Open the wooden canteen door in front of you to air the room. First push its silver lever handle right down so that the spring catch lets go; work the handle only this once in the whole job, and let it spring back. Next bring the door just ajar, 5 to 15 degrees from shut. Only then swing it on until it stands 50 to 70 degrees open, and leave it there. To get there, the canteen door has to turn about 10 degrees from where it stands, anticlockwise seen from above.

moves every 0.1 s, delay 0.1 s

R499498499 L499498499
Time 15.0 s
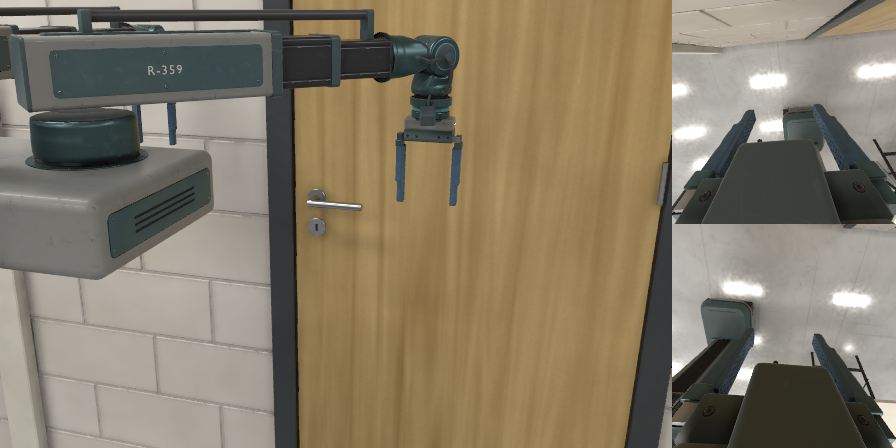C518 R541583538500600500596500472080e518520524 L390583667500600500596500472080e384520643

R499500499 L499500499
R499503499 L499503499
R499507499e500508500 L499507499e500508500
R499511499e500513500 L499511499e500513500
R499515499e500517500 L499515499e500517500
R499520499e500520500 L499520499e500520500
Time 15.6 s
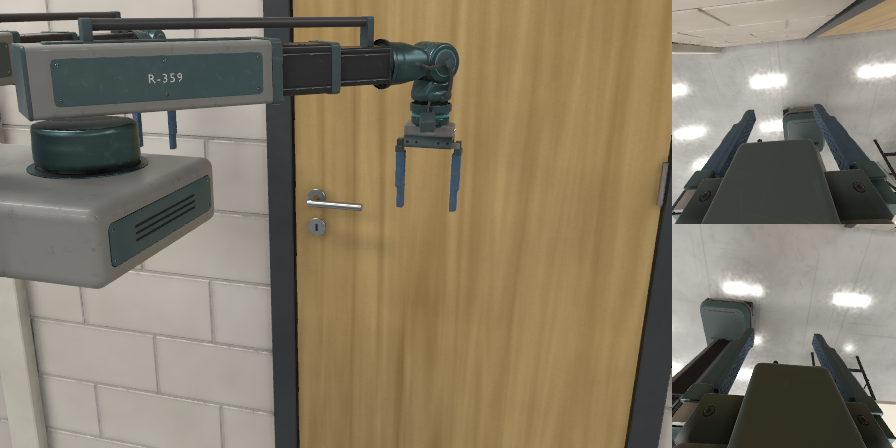C518 R540586538500600500596500472080e518523524 L390586667500600500596500472080e384523643

R499524499e500522500 L499524499e500522500
R499527499e500523500 L499527499e500523501
R499528499e500522500 L499528499e500522501
R499528499e500522501 L499528499e500522501
R499527499e500522501 L499527500e500522501
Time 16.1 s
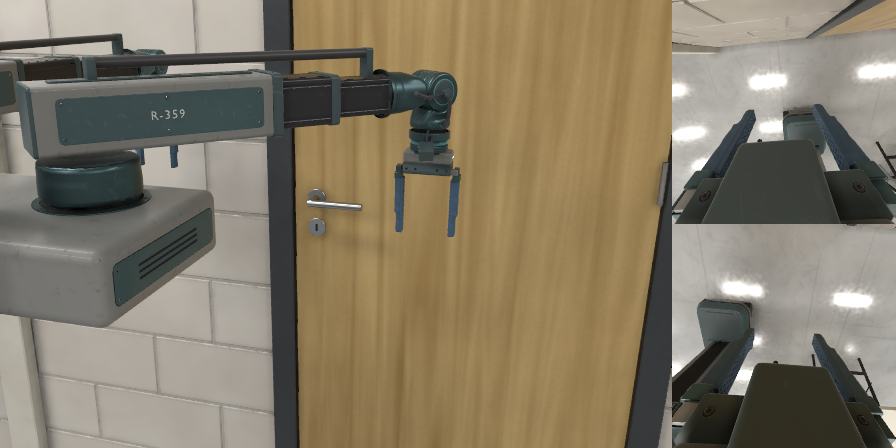C518 R540598538500600500596500472080e518535524 L390598667500600500596500472080e384535643

R499527500e500522501 L499527500e500522501
R499528500e500522501 L499528499e500522500
R499528499e500522500 L499528499e500522500
R499528499e500522500 L499528499e500522500
R499528499e500522500 L499528499e500522500
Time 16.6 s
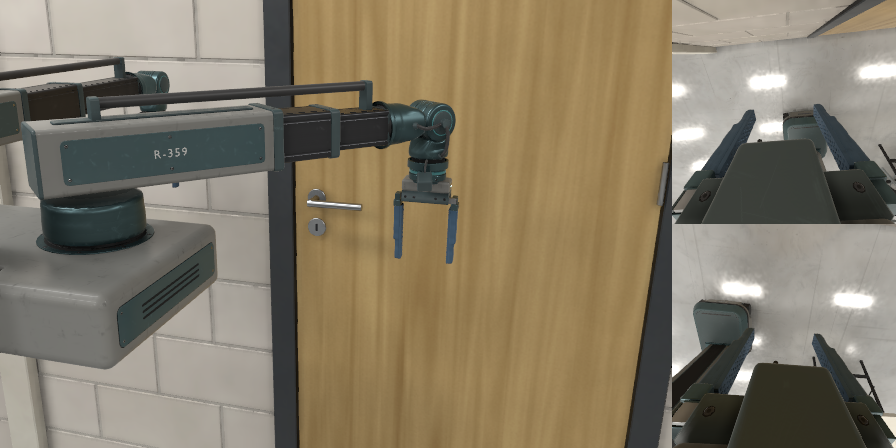C518 R540610538500600500596500472080e518547524 L390610667500600500596500472080e384547643

R499528499e500522500 L499528499e500522500
R499528499e500522500 L500528499e500522500
R500528499e500522500 L500528499e500522500
R500528499e500522500 L499528499e500522500
R499527499e500522500 L499527499e500522500
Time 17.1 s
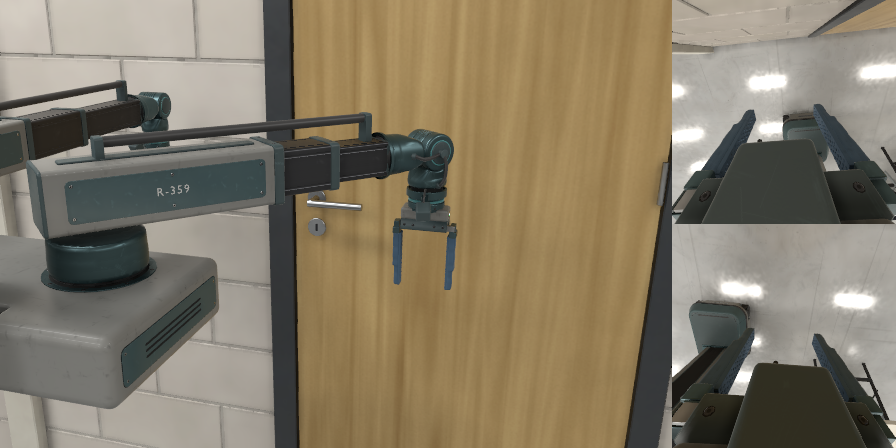C518 R541624538500600500596500472080e519562524 L390624667500600500596500472080e384562643

R499527499e500522500 L499527499e500522500
R499528499e500522500 L499528500e500522501
R499528499e500522500 L499528500e500522501
R499528500e500522500 L499528499e500522500
R499527500e500522501 L499527499e500522500
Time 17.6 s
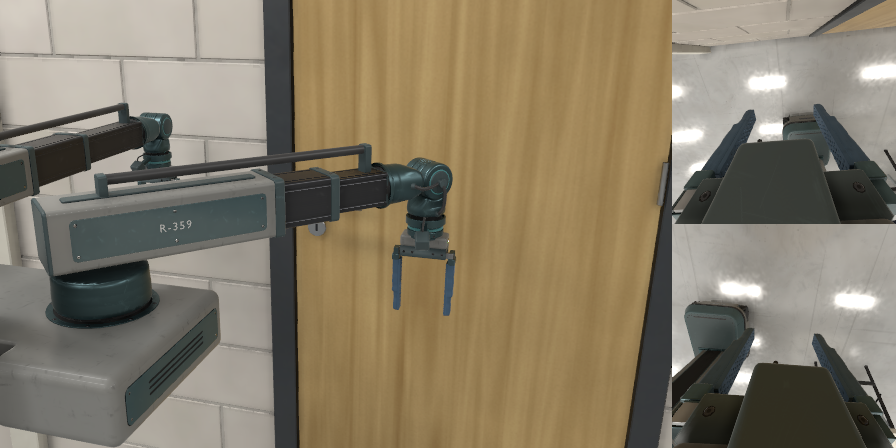C518 R540635538500600500596500472080e518572524 L390635667500600500596500472080e384572643

R499527499e500522500 L499527499e500522500
R499527499e500522500 L499527499e500522500
R499527499e500522500 L499526499e500522500
R499524499e500522500 L500524499e500522500
R500521499e500522500 L500521500e500522500
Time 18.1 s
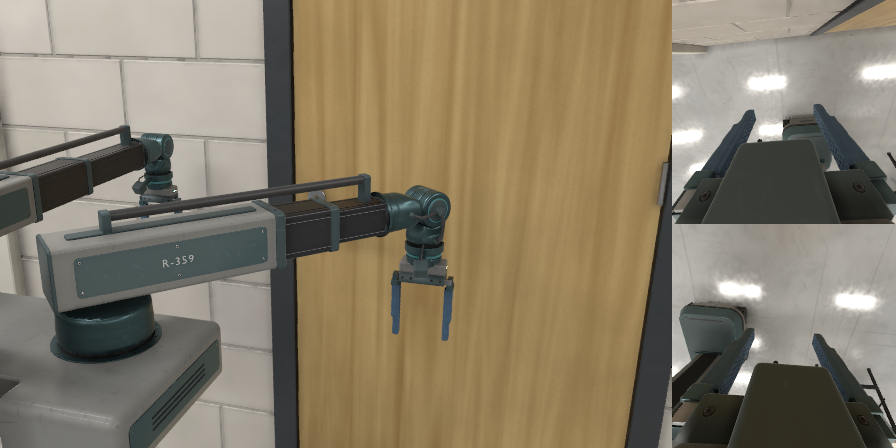C518 R540648538500600500596500472080e518585524 L390648667500600500596500472080e384585643

R500515499e500517500 L499515500e500517500
R499508500e500510500 L499508499e500510500
R499502499
R499499499 L499499499
hold
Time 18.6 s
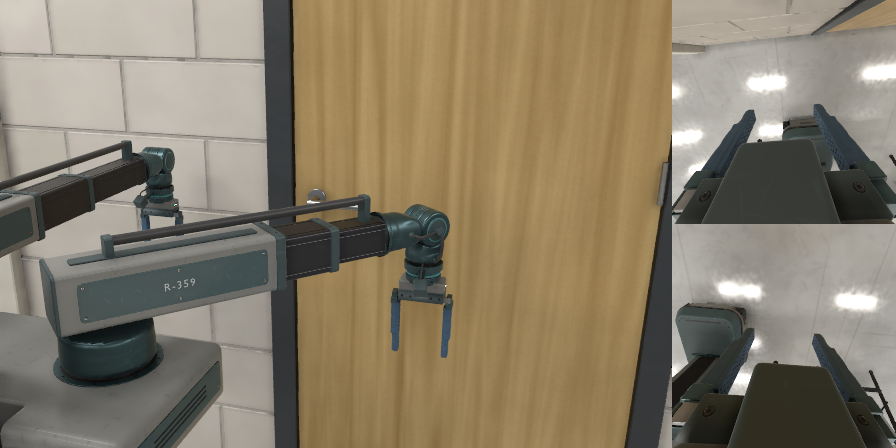C518 R540655538500600500596500472080e518592524 L390655667500600500596500472080e384592643

hold
R493498509503503501475
R486498521505506502500
R478497533508510504500
R473496542510512505500
R472495547512513505500
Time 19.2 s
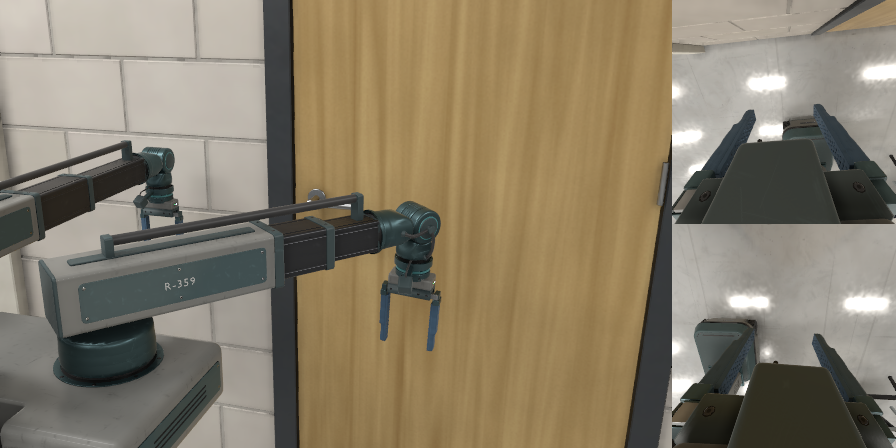C518 R534655548496600509592507462073e516592527 L390655667500600500596500472080e384592643

R473493548512514506500
R474492547512514506500
R476491547512514506500
R478490547512514505500
R479488547512514505500
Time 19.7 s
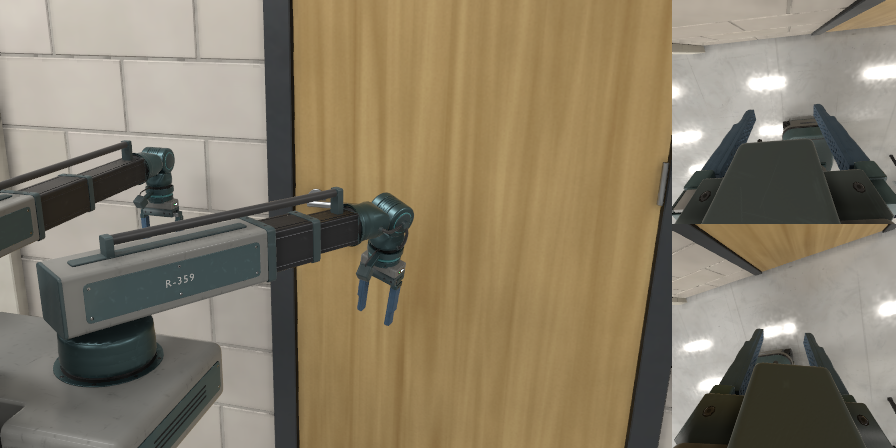C518 R520652574491595531578525444055e507592537 L390655667500600500596500472080e384592643

R480487547512514506500
R483486546512513506500
R485485545512513505500
R485484544512514505500
R486483543512514505500
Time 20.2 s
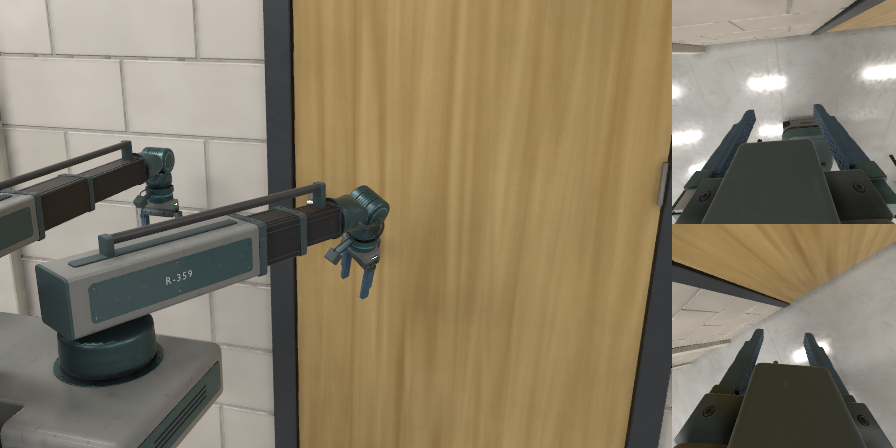C518 R510646599493585552559546433055e498592547 L390655667500600500596500472080e384592643

R488482542512513505500
R490481541512513506500
R491481540512514506500
R493480539512514505500
R494479537512514505500
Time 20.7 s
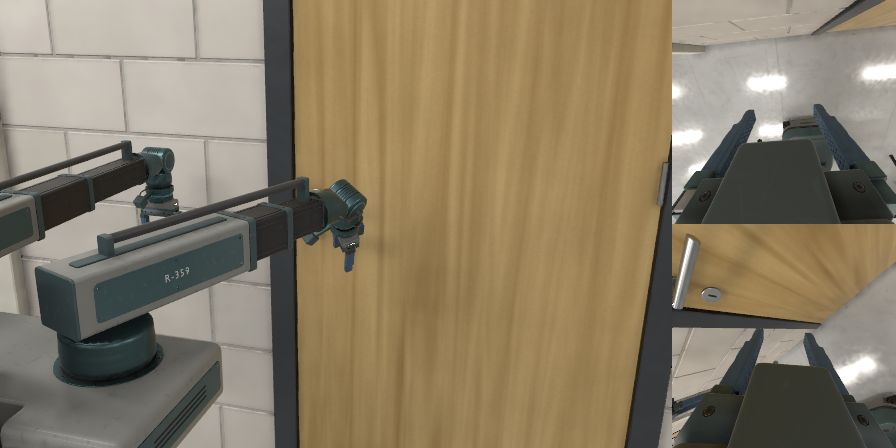C518 R504638622500572570536565433055e490592556 L390655667500600500596500472080e384592643

R495479536512514505500
R495479534512514505500
R496479533512514505500
R498479531512513505500
R499478529512513505500 L500498499
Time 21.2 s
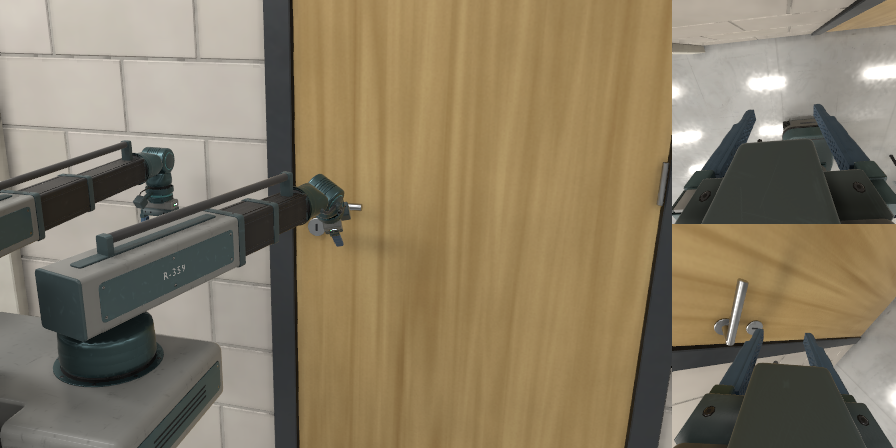C518 R502628641514556582512581442055e482592566 L390655667500600500596500472080e384592643

R500479527512514505500
R500480524511513505500
R500482520510511505500
R500486514508509503500
R500489509506506502500
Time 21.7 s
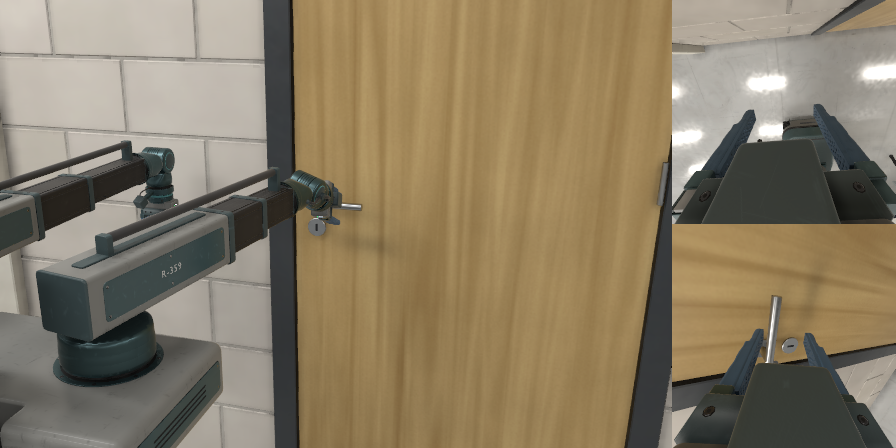C518 R502619654528542586492591459055e474592576 L390655667500600500596500472080e384592643

R500493504503503501500
R500496501
hold
hold
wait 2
R503501506499500501500
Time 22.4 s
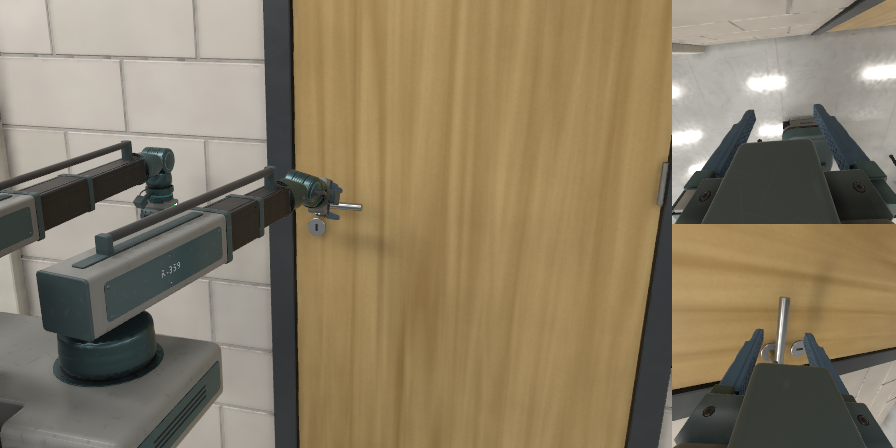C518 R502617656531539587490592462055e472592578 L390655667500600500596500472080e384592643

R506504514497500501500
R508507522496500501500
R509509525495500501500
R509510525494500502500
R508511523494500502500
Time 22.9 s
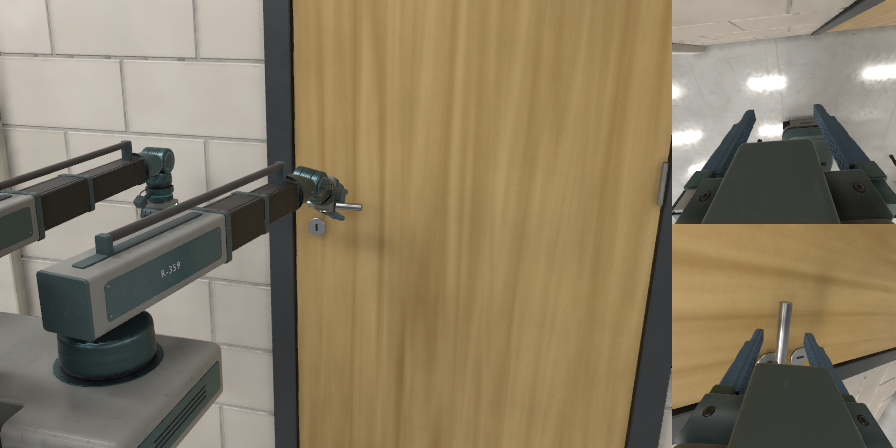C518 R506621666530545584488589456055e476592588 L390655667500600500596500472080e384592643

R507510519494500502500
R505507513495500502500
R502503506
hold
hold
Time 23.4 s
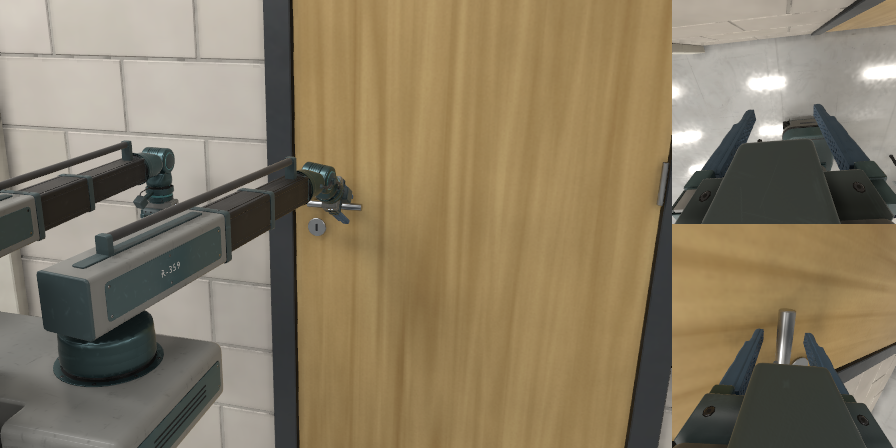C518 R509626674529553580485585449055e480592600 L390655667500600500596500472080e384592643

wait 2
R500498499500500500460
R500498499500500500460
R500498499500500500460
hold
R499498499500500500460
R499498499500500500472
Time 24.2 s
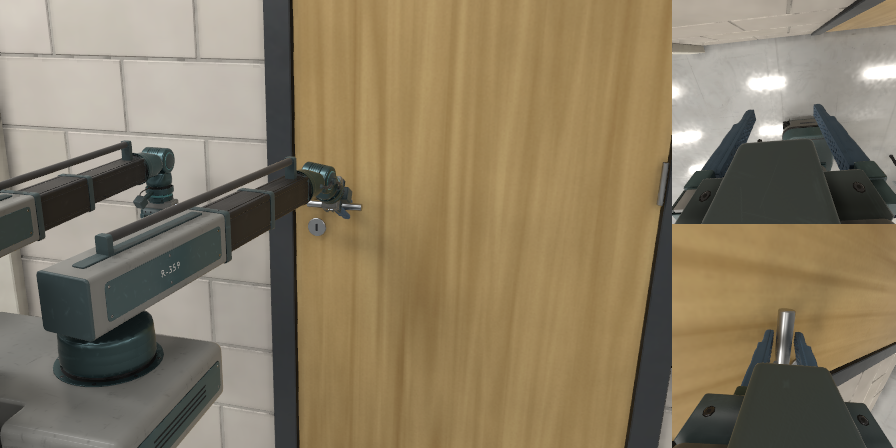C518 R509626674529553580485585449021e481592600 L390655667500600500596500472080e384592643

R499498499
hold
R499500499500501502500
R499504499498503506500
R498510499497506511500
R497514499495508514500
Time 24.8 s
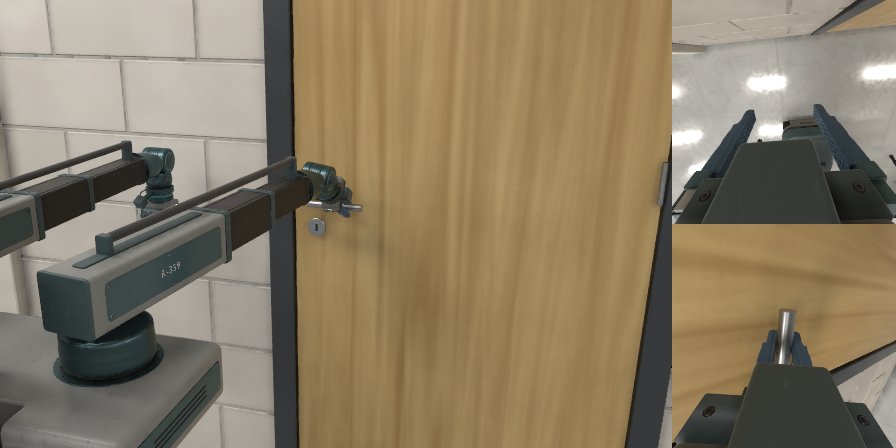C518 R509627674528554579482584449018e481592600 L390655667500600500596500472080e384592643

R496516499494509514500
R495517499494510514500
R493517500493510514500
R492516500493511514500
R491515500493511513500
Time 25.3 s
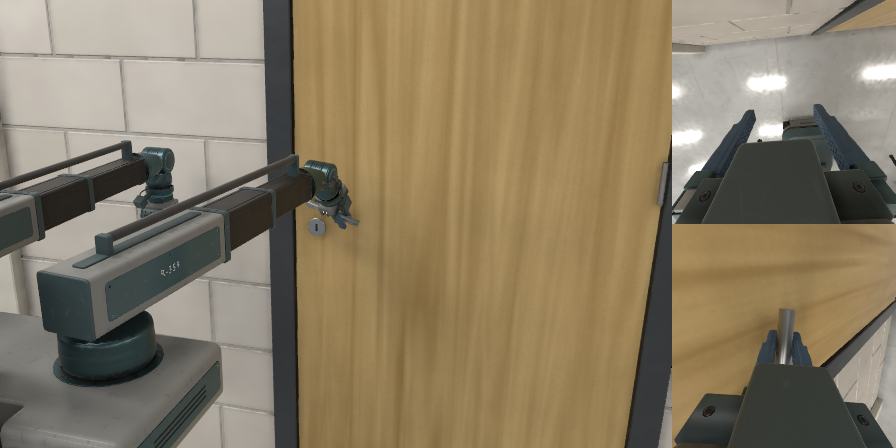C518 R507635674525568569456571446019e482592606 L390655667500600500596500472080e384592643

R490513500493511512500
R491510501494509510500
R492507501496508507500
R494504500497506505500
hold
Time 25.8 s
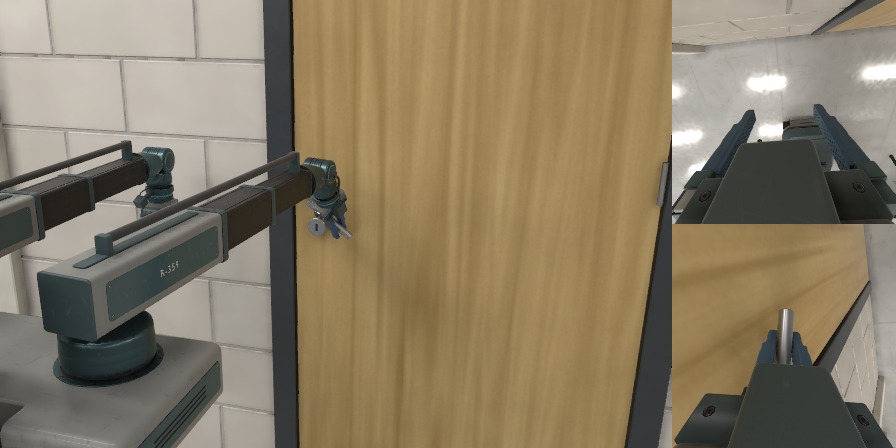C518 R503642674520578559437556446019e481592613 L390655667500600500596500472080e384592643

hold
hold
R495500492
R494500485499501501500
R496496479501498498500
R500490480504494494500
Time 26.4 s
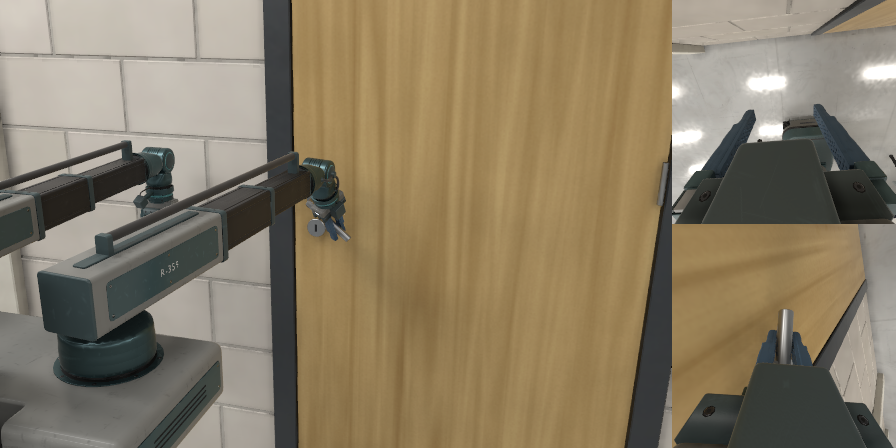C518 R502642672519579558436555446019e481592612 L390655667500600500596500472080e384592643

R504485485507491491500
R505483490508490490500
R504483492507490490500
R503482492506490490500
R502482492506490489500
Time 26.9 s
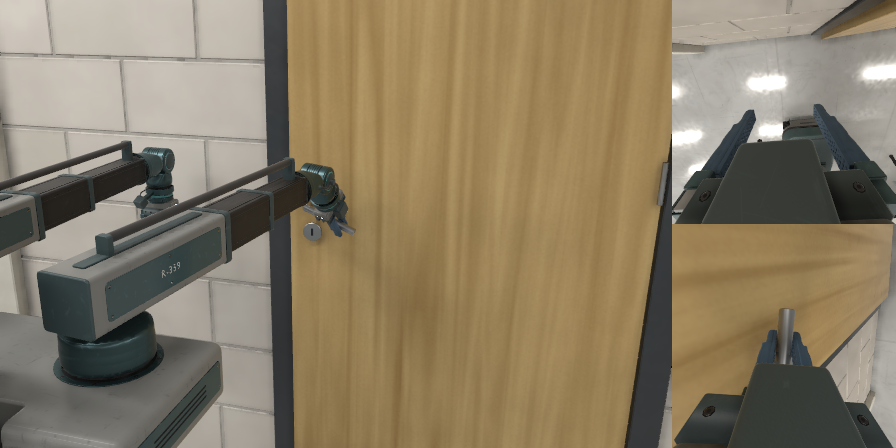C518 R505636664524568569457571444019e480592597 L390655667500600499596500472080e384592643

R502481493506489488500
R500481492506489487500
R499481490506490486500
R497486479504491490500
R495491468502492494500
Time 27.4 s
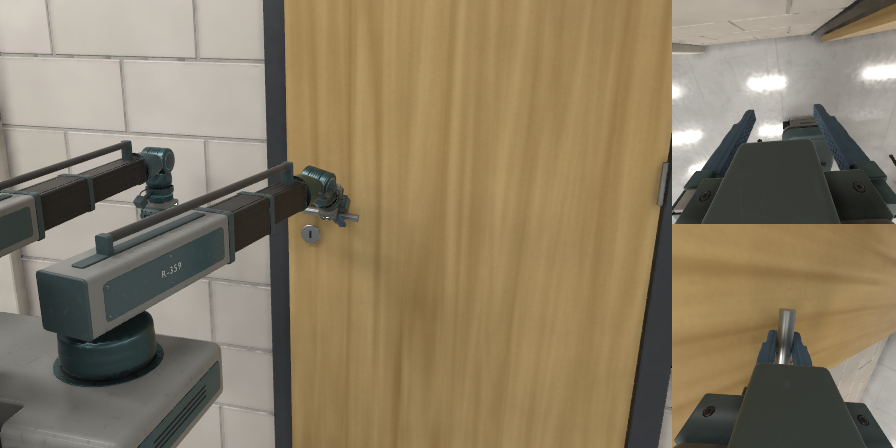C518 R506627660525555580485584447019e480592585 L390655667500600499596500472080e384592643

R495495462501493497500
R495496465501495498500
R497497474500497499500
R498498483500499500500
R499498492
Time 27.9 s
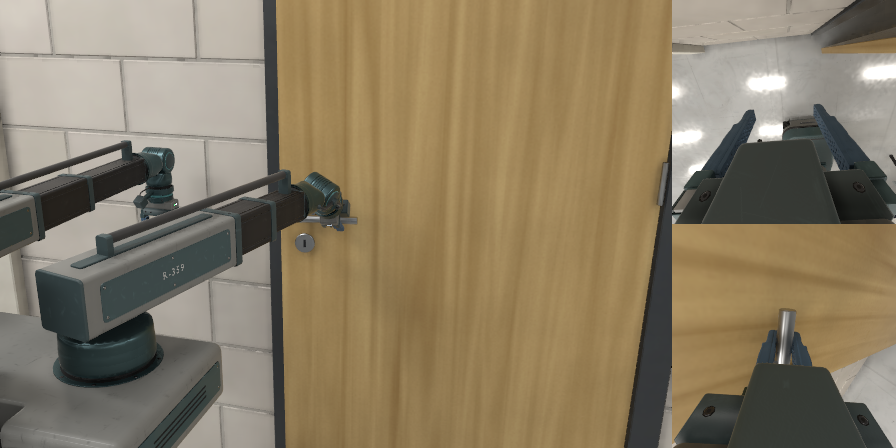C518 R504626644518553583494585447018e480592570 L390655667500600500596500472080e384592643

R500498498
hold
hold
hold
hold
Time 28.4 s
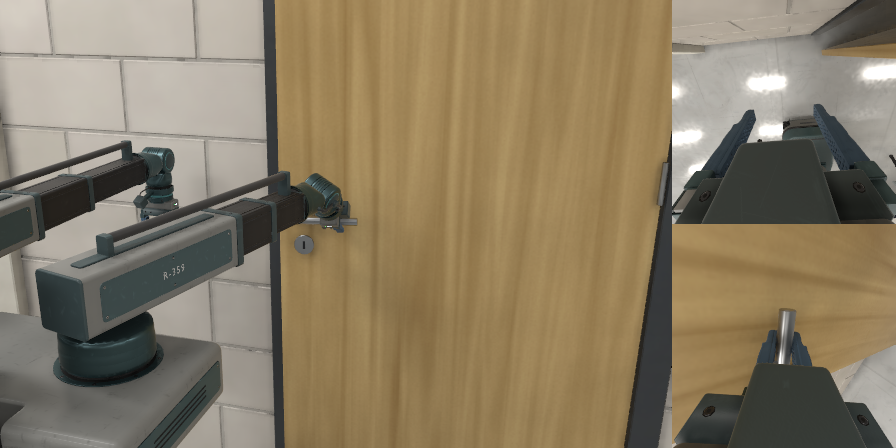C518 R504626643518553583494585447018e480592568 L390655667500600499596500472080e384592643

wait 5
R499498492500500500500
R499498485500499499500
R499498474500498499500
R499498467500497499500
R499498459500496499500
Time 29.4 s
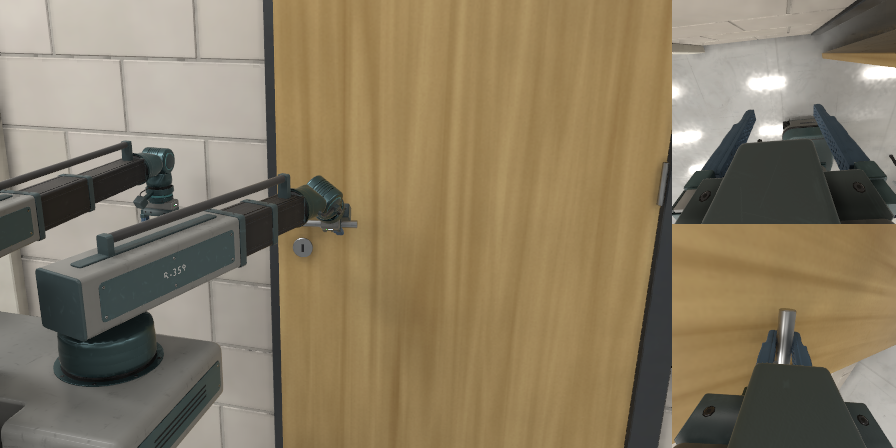C518 R504626636515553584496585447018e481592563 L390655667500600499596500472080e384592643

R500498453500496498500
R502498448499496498500
R504498446499495498500
R506498445500495498500
R507498446500496498500
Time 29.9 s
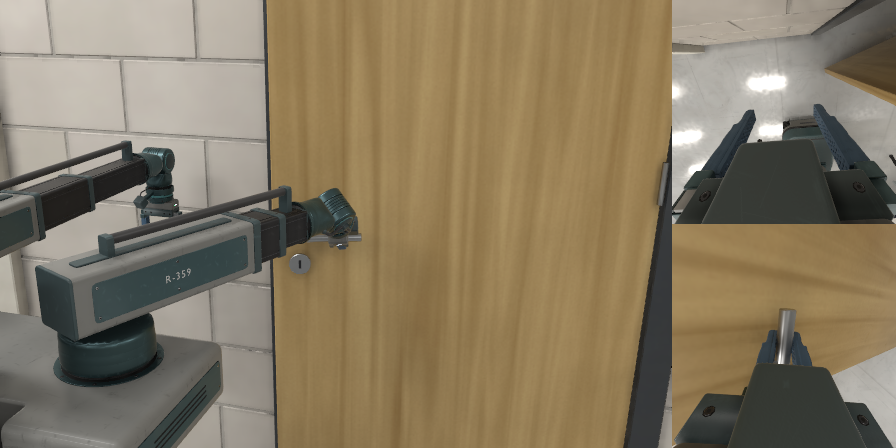C518 R505626610507553585504585447018e483592540 L390655667500600499596500472080e384592643

R509498447500496498500
R510498447500495498500
R512498447500495498500
R514498448500495498500
R516498449500496498500
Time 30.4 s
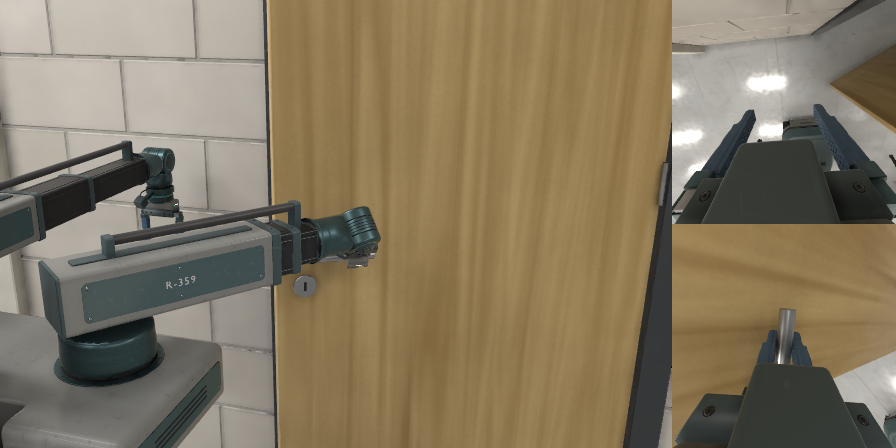C518 R511626581498553585513584448018e490592515 L390655667500600499596500472080e384592643

R517498450500496498500
R519498450500496498500
R520498451500495498500
R522498452500495498500
R524498452500496498500
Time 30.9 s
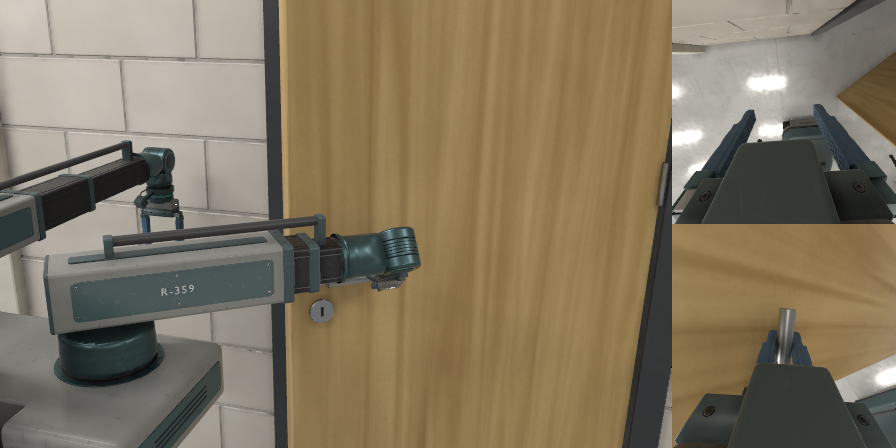C518 R521626554490553584521584450018e501592495 L390655667500600499596500472080e384592643

R526498453500496498500
R527498454500496498500
R529498455501496498500
R530498455501496498500
R532498456501496498500
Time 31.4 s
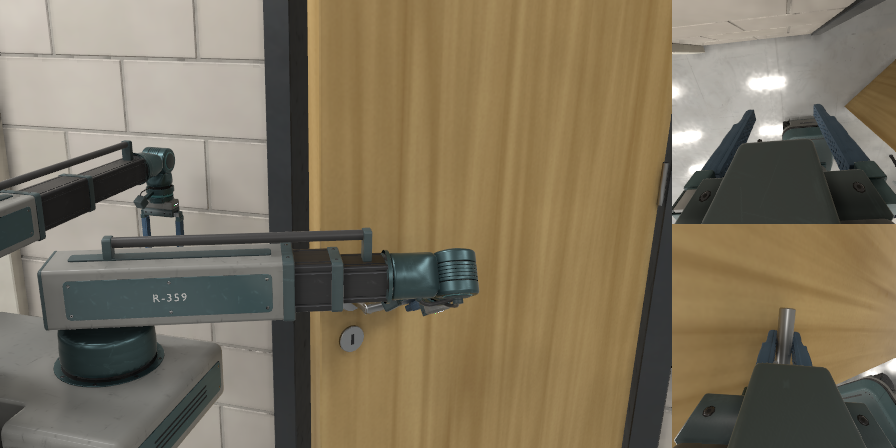C518 R535626529482553583529583453019e518592476 L390655667500600499596500472080e384592643

R533498458501496498500
R531498462501496498500
R529498468501497498500
R524498475501498498500
R519498480500499498500
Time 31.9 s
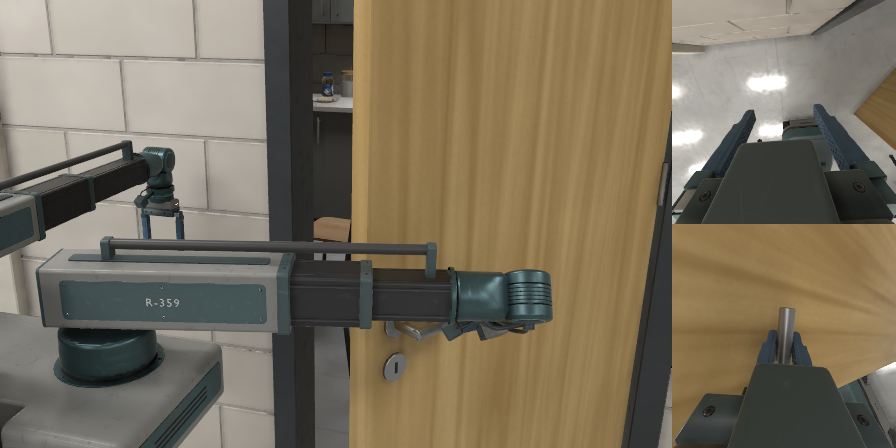C518 R552626508475553581536583457019e542592458 L390655667499600500596500472080e384592643

R515498486500499499500
R511498490
R506498495500501499500
hold
hold
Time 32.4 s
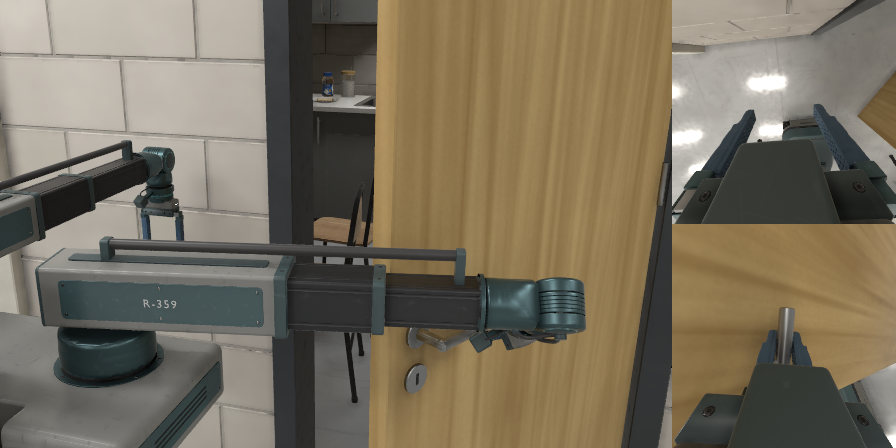C518 R557626503474553581538583458018e547592454 L390655667499600500596500472080e384592643

R500498501500501500540
R501498501500501500540
R501498501500501500540
R501498501500501500540
R501498501500501500540
R500499500500501500534
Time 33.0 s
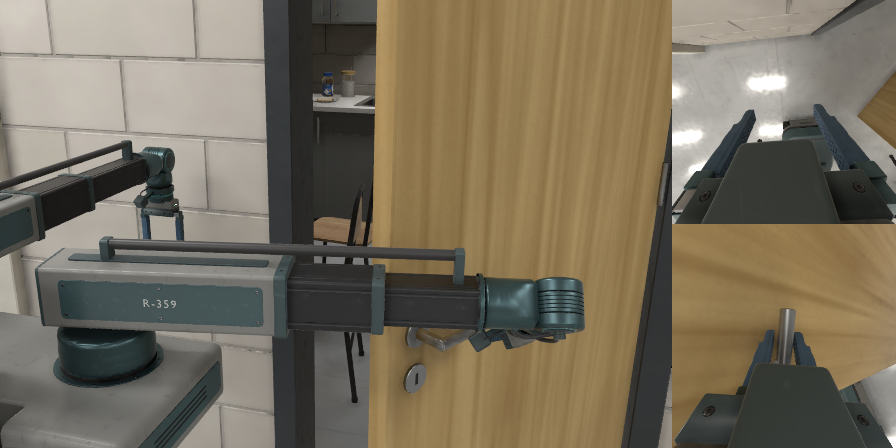C518 R557626503474553581538583458033e547592454 L390655667499600500596500472080e384592643

hold
hold
R500498498
R502493492503502500500
R504488483506504501500
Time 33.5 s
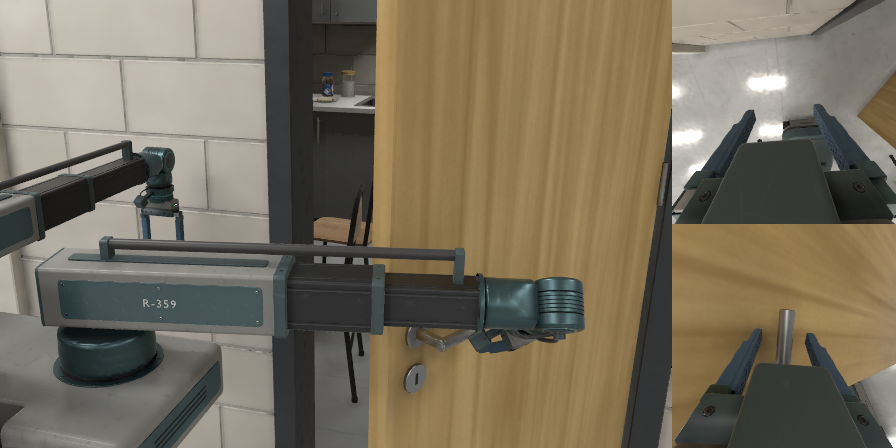C518 R557625503475552581537583458060e547592454 L390655667500600500596500472080e384592643

R505483471508506502500
R506480462509508502500
R505481457509509501500
R502483457508509501500
R500486465506507500500
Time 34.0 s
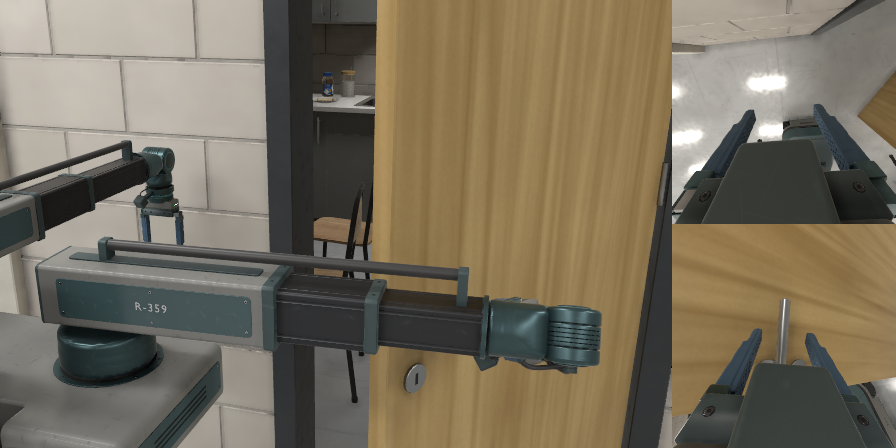C518 R561617485485539591530589466060e545592436 L390655667500600500596500472080e384592643

R499490475504505500500
R499495487
hold
R499498500
hold
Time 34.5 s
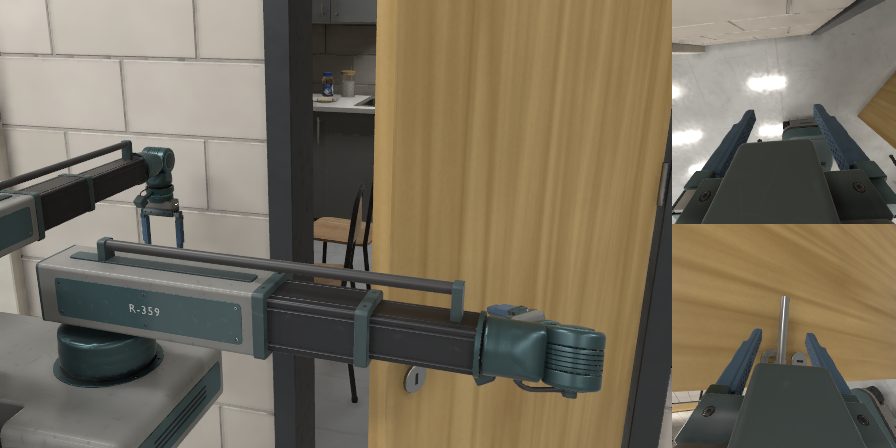C518 R561614476491535593527591469060e542592425 L390655667500600500596500472080e384592643

hold
hold
hold
hold
hold
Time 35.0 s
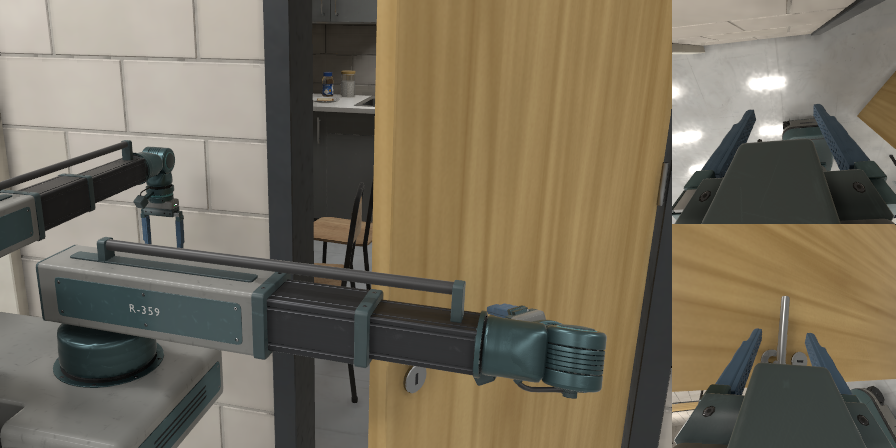C518 R561614476491534593527591469060e542592425 L390655667500600500596500472080e384592643

hold
hold
hold
hold
hold
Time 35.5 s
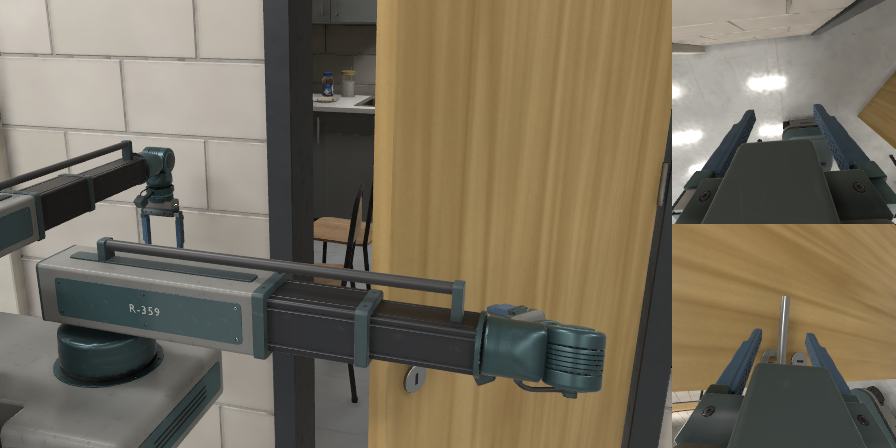C518 R561614476491534593527591469060e542592425 L390655667500600500596500472080e384592643

done
